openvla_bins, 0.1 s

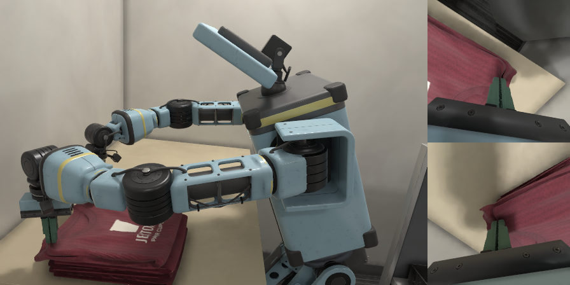R -405 180 1034, -19 98 10, 92 21 -33, 2. L -417 244 818, -6 95 31, -97 2 -25, 2. Base. Camera 617, 9 -95 -31

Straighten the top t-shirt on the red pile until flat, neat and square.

126 128 128 128 127 130 0 126 128 128 128 128 129 0 128 128 128
